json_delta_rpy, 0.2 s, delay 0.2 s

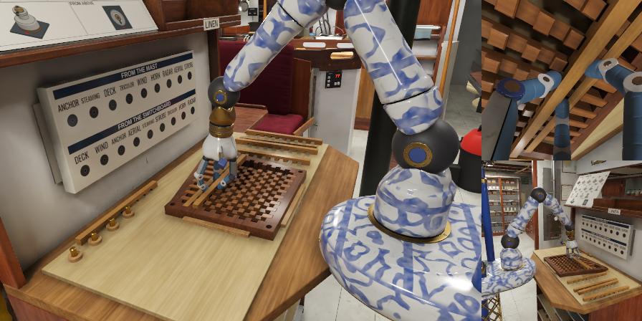R 517 -11 48, 14 -2 -99, 99 0 14, 35, tips 0 -9 146, 29 17 146, -29 18 148. Base. Camera 143 677 487, 37 -83 -43, -92 -39 -2

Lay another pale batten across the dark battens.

{"arm": {"grip": 0.15}}
